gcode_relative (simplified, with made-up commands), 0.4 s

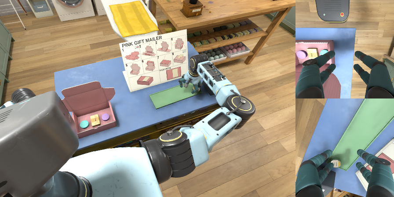R 450 -566 888, 9 -6 -99, 82 57 4, 57, tips 18 -37 131, 19 37 131, -19 37 131, -19 -37 131. L 419 158 938, 0 0 -100, 1 100 0, 46, tips 19 31 131, 19 -31 131, -19 -31 131, -19 31 131. Base. Camera -8 -121 1627, 52 -21 -83, -35 -94 2

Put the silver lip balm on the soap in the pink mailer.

T1 G91 G1 X4.2 Y-47.5 Z-1.4 A0.5 B-0.6 C-10.9 S57.8
T2 G91 G1 X0.0 Y0.0 Z0.0 A0.0 B0.0 C0.0 S45.7
